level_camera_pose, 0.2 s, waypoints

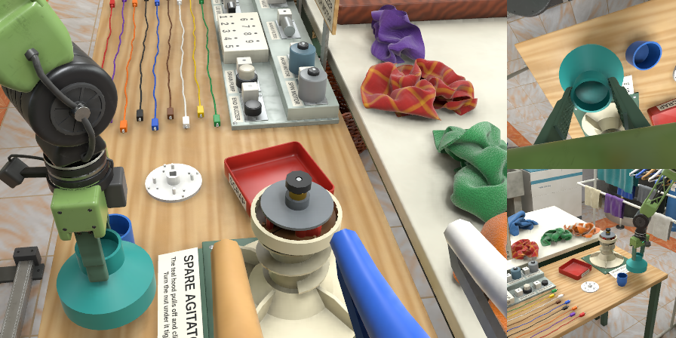R -185 534 477, 1 100 0, -12 0 99, 55. Camera 665, 1 64 77, 100 -1 0
R454634369501600500488500599055

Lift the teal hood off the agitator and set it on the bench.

R449649369500600500488500599044
